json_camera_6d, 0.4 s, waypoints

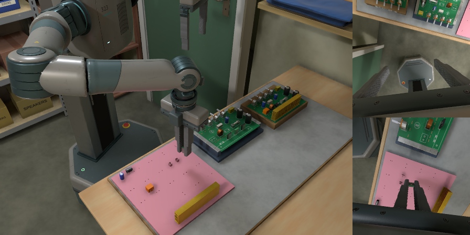R 24 94 923, 2 77 63, 77 39 -50, 15. L 64 -281 1107, 2 77 64, -47 57 -67, 128. Base. Camera 753, -2 -77 -64
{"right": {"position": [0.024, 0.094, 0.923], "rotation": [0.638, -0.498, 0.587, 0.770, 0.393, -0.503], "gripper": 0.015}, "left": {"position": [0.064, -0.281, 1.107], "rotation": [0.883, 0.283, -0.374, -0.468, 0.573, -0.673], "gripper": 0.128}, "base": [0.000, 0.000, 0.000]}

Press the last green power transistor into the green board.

{"right": {"position": [0.111, 0.059, 0.961], "rotation": [-0.295, -0.600, 0.744, 0.955, -0.207, 0.211], "gripper": 0.000}, "left": {"position": [0.064, -0.281, 1.107], "rotation": [0.883, 0.283, -0.374, -0.468, 0.572, -0.673], "gripper": 0.128}, "base": [0.000, 0.000, 0.000]}
